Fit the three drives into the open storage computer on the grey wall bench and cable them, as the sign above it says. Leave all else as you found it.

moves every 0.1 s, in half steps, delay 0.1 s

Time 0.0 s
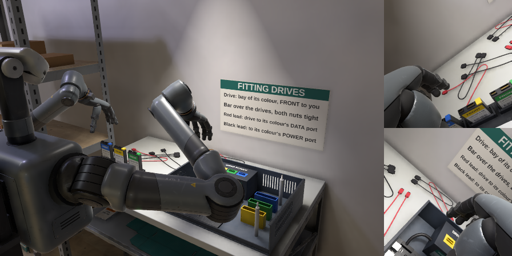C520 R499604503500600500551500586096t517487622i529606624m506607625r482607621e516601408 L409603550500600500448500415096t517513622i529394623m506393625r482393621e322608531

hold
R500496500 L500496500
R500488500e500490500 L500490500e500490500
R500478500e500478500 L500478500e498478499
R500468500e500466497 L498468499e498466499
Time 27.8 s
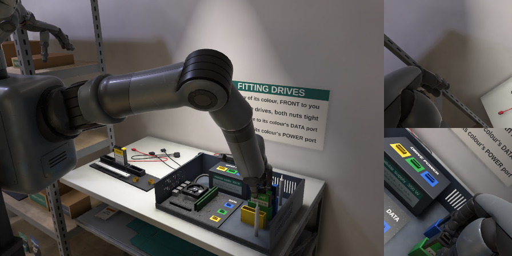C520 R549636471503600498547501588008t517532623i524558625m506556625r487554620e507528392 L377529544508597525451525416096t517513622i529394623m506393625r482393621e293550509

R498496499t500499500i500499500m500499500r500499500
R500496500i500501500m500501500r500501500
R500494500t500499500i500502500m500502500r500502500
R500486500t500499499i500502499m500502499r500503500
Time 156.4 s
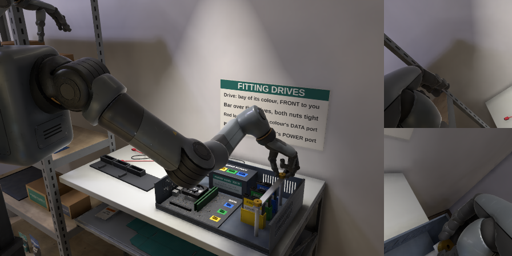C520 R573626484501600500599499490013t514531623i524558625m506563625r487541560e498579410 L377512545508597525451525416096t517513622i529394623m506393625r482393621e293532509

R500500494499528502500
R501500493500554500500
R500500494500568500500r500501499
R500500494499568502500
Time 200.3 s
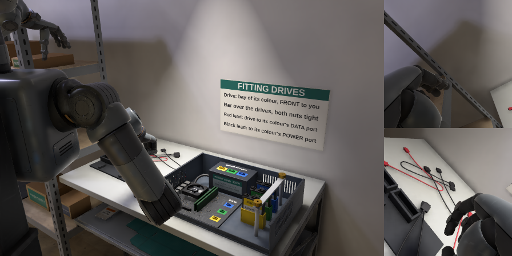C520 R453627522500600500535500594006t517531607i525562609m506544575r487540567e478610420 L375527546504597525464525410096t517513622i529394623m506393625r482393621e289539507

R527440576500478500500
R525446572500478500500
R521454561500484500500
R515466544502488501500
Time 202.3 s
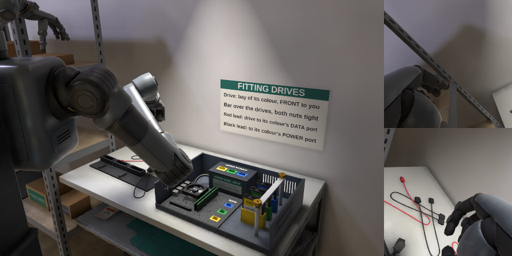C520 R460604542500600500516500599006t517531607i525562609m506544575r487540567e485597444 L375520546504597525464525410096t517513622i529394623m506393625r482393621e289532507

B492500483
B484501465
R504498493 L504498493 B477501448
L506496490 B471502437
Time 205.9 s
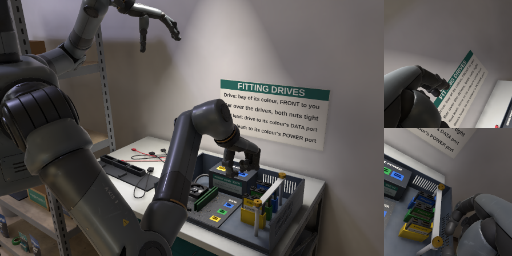C520 R531604440500600500583500556006t517531607i525563609m506544575r487540567e477597355 L476520506521597514410525465096t517513622i529394623m506393625r482393621e388532541

Rt500472516i503535515m500528543
Rt500466510i503536507m500552543
Rt501472503i502522500m500558526
Ri501510498m500536507
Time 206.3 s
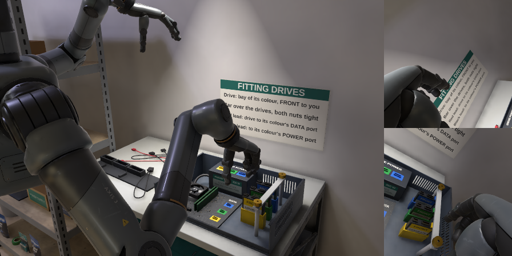C520 R531604440500600500583500556074t517499624i529601625m506579623r487540567e477597355 L476520506521597514410525465096t517513622i529394623m506393625r482393621e388532541

Rt500492498m500518499
hold
hold
Rt500499500m500501500
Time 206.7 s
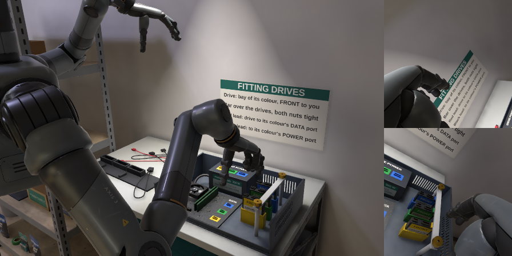C520 R531604440500600500583500556096t517488622i529605624m506607624r487540567e477597355 L476520506521597514410525465096t517513622i529394623m506393625r482393621e388532541

hold
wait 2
L500500500
L505506504
L512520510497496500500e507522501
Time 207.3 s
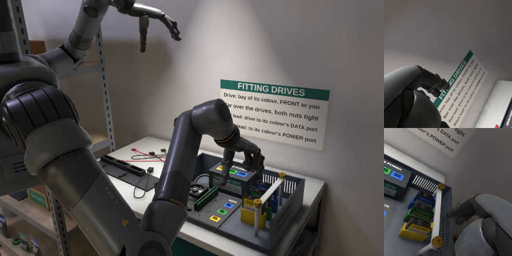C520 R531604440500600500583500556096t517487622i529605624m506607624r487540567e477597355 L476520506521597514410525465096t517513622i529394623m506393625r482393621e388532541

L523538520494492500500e514538502
L532558530492490501500e515558497
L538578538489486501500e517572493
L538600541489482501500e517592486
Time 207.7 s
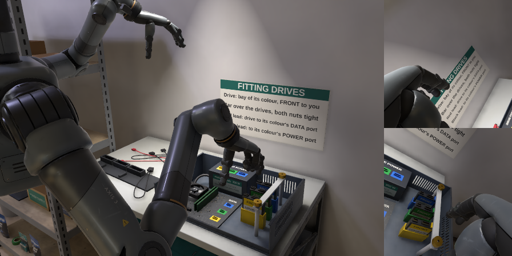C520 R531604440500600500583500556096t517487622i529605624m506607624r487540567e477597355 L480527510520597512412523459096t517513622i529394623m506393625r482393621e391539541

L534620543489478504500e510608479
L526638541489476504500e505616467
L517650536488472505500e493622457
L502658528489470506500e483622446
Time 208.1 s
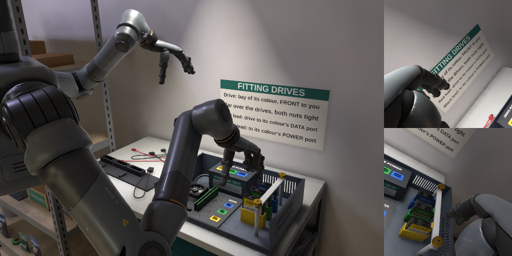C520 R531604440500600500583500556096t517487622i529605624m506607624r487540567e477597355 L488552518517598505419517444096t517513622i529394623m506393625r482393621e393562537

L487662518492470509500e475618434
L475658507494470510500e468610424
L466646497495472509500e463596420
L458630490496474510500e460582421
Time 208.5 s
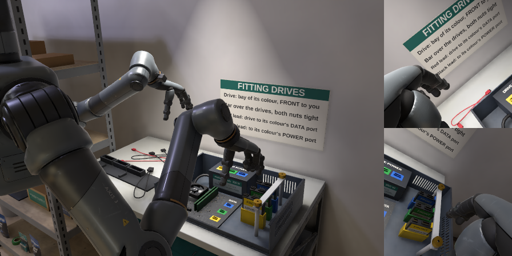C520 R531604440500600500583500556096t517487622i529605624m506607624r487540567e477597355 L486587522510599501432507427096t517513622i529394623m506393625r482393621e388587523

L455610485498476511500e465566425
L459590483499480510500e468550433
L466568484501486508500e475536447
L475546486500490506500e481522460
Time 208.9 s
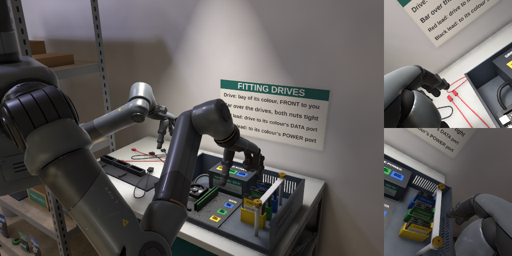C520 R531604440500600500583500556096t517487622i529605624m506607624r487540567e477597355 L476611520503600500446502416096t517513622i529394623m506393625r482393621e380602507

L485524493500494503500e490512478
L494508498
L500502500
hold
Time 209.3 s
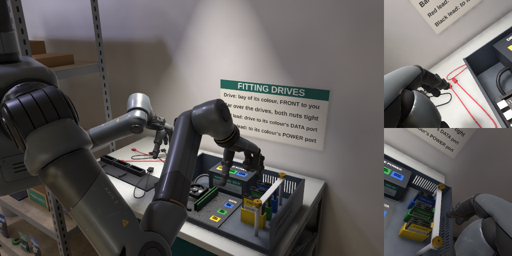C520 R531604440500600500583500556096t517487622i529605624m506607624r487540567e477598355 L472617518500600500450500413096t517513622i529394623m506393625r482393621e377605501

hold
hold
Lm500508500r500502501
Lm500530495r502525501
Li500501500m500553475r505554485
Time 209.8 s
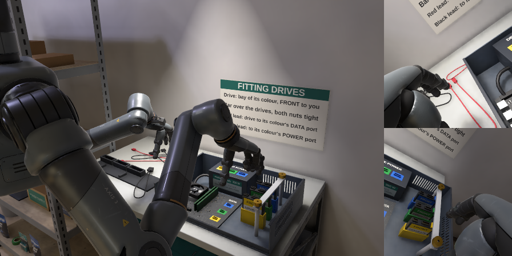C520 R531604440500600500583500556096t517487622i529605624m506607624r487540567e477597355 L473617518500600500450500413096t517513622i529394623m506395625r482393621e377605501

Lm500552454r505560459
Lm500532457r503540447
hold
hold
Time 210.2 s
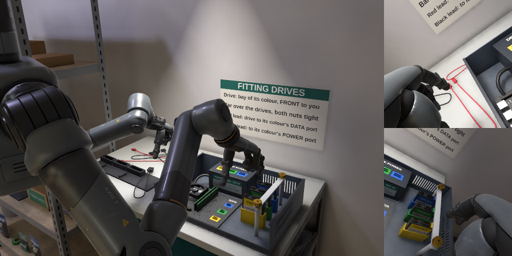C520 R531604440500600500583500556096t517487622i529605624m506607624r487540567e477597355 L473617518500600500450500413072t517513622i529395624m506454584r487458585e377605501

Lr500500495
L499502502t500497501i499508502m500500499r500500498
L495512503t500492502i499514502
L490524505t500488501i499516498
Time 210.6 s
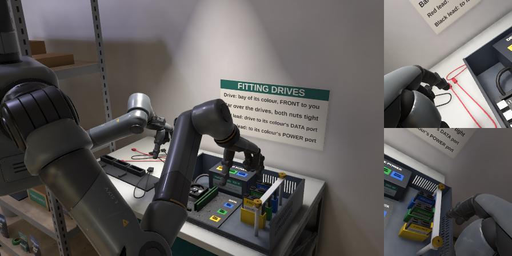C520 R531604440500600500583500556096t517487622i529605624m506607624r487540567e477597355 L473618518500600500450500413070t517513622i529397624m506456575r487460568e377605501

L489528506t500490501i499511495
L489528506t500490498i500510489
L489532509t500490492i499511486
L489534509t500488486i499511489
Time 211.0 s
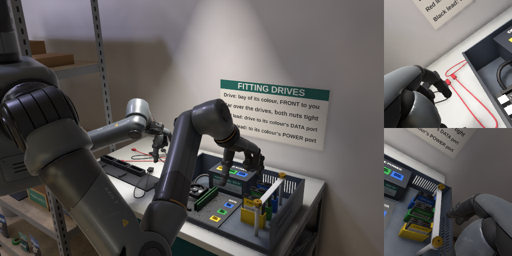C520 R531604440500600500583500556096t517487622i529605624m506607624r487540567e477597355 L470623519500600500450500413048t517500623i527415620m506456575r487460567e373605501

L488536508t500488486i499510494
L489536506t500489491i499509499
L489538506t500489496i499512500
L492538506t500490499i499510500
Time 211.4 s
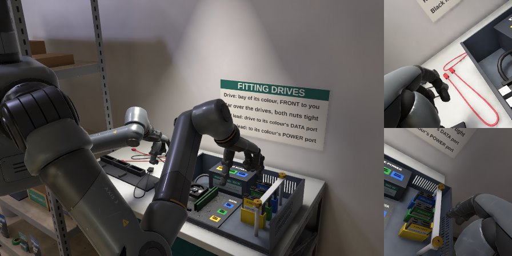C520 R531604440500600500583500556096t517487622i529605624m506607624r487540567e477598355 L468631521500600500450500413025t517484609i526429609m506456575r487460567e368606499

L493538505t500489500i500505500
L495536503t500492500i500503500
L495534503t500494500i500501500e490496502
L495532503t500498497i499509496m500500499r500500498
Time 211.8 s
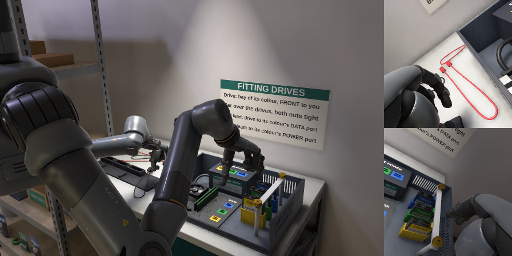C520 R531604440500600500583500556096t517487622i529605624m506607624r487540567e477598355 L467639522500600500450500413008t517472608i525438609m506456575r487460567e365606498

L497528503t500503500i500501500m500500499r500500499
L500522500t500500499m500500501
L500520500t501490497i499506497m500500499r500500499
L500518500t500498500i500498500m500500501r500500501
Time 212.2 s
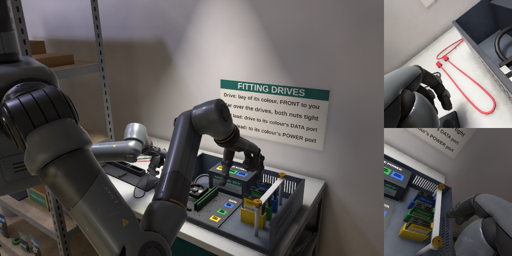C520 R531604440500600500583500556096t517487622i529605624m506607624r487540567e477597355 L466645523500600500450500413006t517471607i525441608m506456574r487460566e363606498

Lt500500501i500497501
hold
hold
L520514486
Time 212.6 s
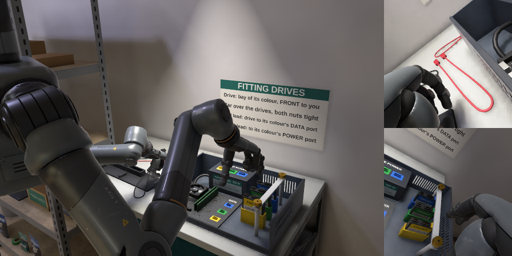C520 R531604440500600500583500556096t517487622i529605624m506607624r487540567e477597355 L466647523500600500450500413004t518468607i525440609m506456575r487460567e363606498

L539528476
L543534474
L537534479499498502500
L520532489
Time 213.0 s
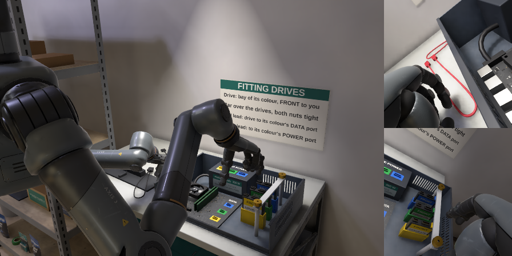C520 R531604440500600500583500556096t517487622i529605624m506607624r487540567e477597355 L472652519500600500450500413004t518468607i525439609m506456575r487460567e369607496

L507528495500500500500
L498528499
L497526500
hold
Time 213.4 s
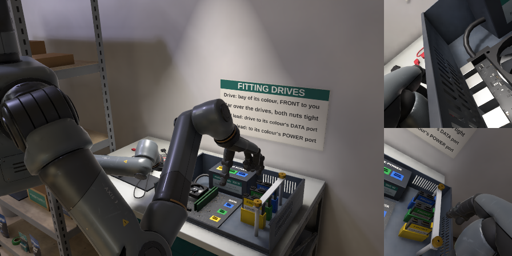C520 R531604440500600500583500556096t517487622i529605624m506607624r487540567e477597355 L475659517500600500451500413004t518468607i525439609m506456575r487460567e372608494

L498510499
hold
Li500499501
Rt500502501i500497501m500497500 Lt500498501i500502501
Rt500508502i499491501m500491500 Lt500496501i500504501
Rt500511502i499488501m500488500
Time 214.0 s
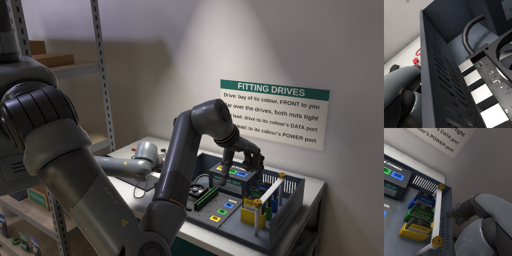C520 R531604440500600500583500556096t517487622i529604624m506607624r487540567e477597355 L475660517500600500451500413004t517468607i525439608m506456575r487460567e372608494

Rt500510501i499489500m500488500 Lt500497501i500504501
Rt500512500i499491499m500488500 Lt500498501i500504501
Rt500510499i499490499m500488500 Lt500498501i500504501
Rt500510500i499489500m500488500 Lt500498501i500504501
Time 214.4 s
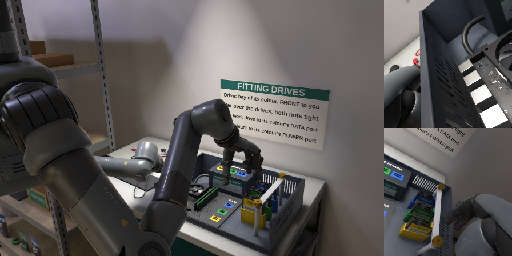C520 R531604440500600500583500556074t517500624i528590625m506592624r487540567e477597355 L475660517500600500451500413000t518464607i525445608m506456575r487460567e372608494

Rt500512500i499488500m500488500 Lt500497501i500503501
Rt500512500i499488500m500488500 Li500504500
Rt500510500i499488500m500488500 Lt500497500i500504499
Rt500509500i500495500m500495500 Lt500496500i500504499
